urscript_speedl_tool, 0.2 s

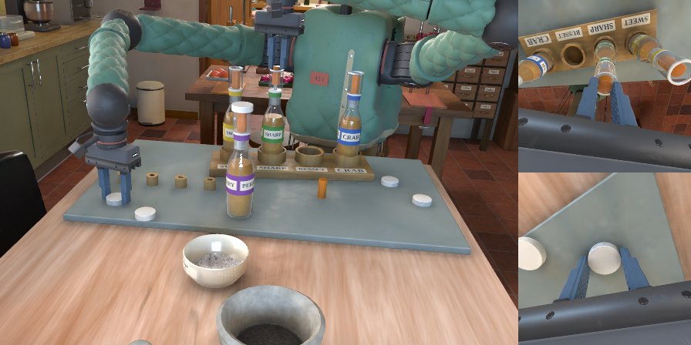R -296 494 980, 0 100 0, -93 0 37, 42. L 55 233 1216, 0 100 0, -93 0 38, 19. Base. Camera 1449, 2 40 92, 100 -4 0

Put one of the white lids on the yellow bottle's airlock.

speedl(in_tool([-0.003, -0.001, 0.000, 0.00, 0.00, 0.00]), a=5) # right
rq_move(172) # right
speedl(in_tool([0.000, 0.000, 0.000, 0.00, 0.00, 0.00]), a=5) # left
rq_move(182) # left
set_base([0.000, 0.000, 0.00])
